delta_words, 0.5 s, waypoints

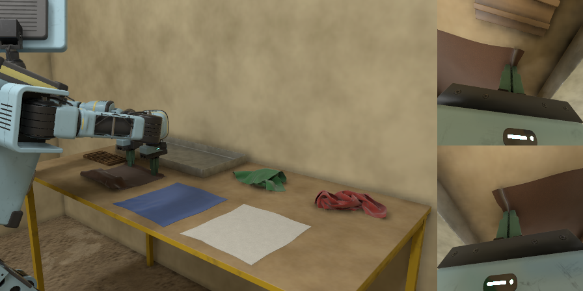R -262 553 1635, 1 100 1, -65 1 -76, 2. L -385 553 1754, 1 100 0, 65 0 76, 2. Base. Camera 1366, 0 26 97, 100 -1 0

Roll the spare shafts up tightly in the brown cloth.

R left 2 down 1 near 2 tipaway 0 open 1 L left 2 down 1 near 2 tipaway 0 close 1 B500500500
